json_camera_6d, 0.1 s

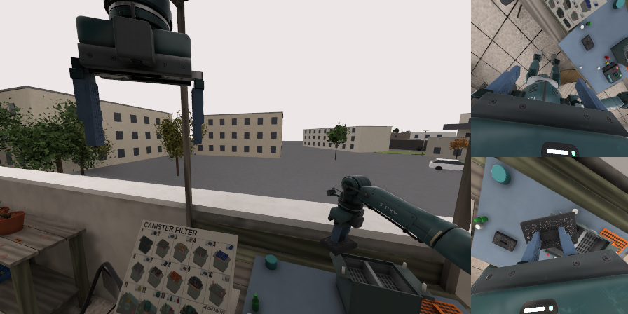R 374 290 568, -7 95 30, 92 -6 38, 35. L -113 -28 208, 0 99 14, 96 -4 29, 110. Base. Camera 608, 0 -99 -14
{"right": {"position": [0.374, 0.290, 0.568], "rotation": [-0.379, -0.299, 0.876, 0.923, -0.055, 0.381], "gripper": 0.035}, "left": {"position": [-0.113, -0.028, 0.208], "rotation": [-0.290, -0.133, 0.948, 0.957, -0.041, 0.287], "gripper": 0.110}, "base": [0.000, 0.000, 0.000]}

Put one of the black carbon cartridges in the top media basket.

{"right": {"position": [0.374, 0.289, 0.568], "rotation": [-0.376, -0.299, 0.877, 0.924, -0.055, 0.378], "gripper": 0.030}, "left": {"position": [-0.113, -0.028, 0.208], "rotation": [-0.290, -0.134, 0.948, 0.957, -0.041, 0.287], "gripper": 0.110}, "base": [-0.002, -0.002, 0.000]}
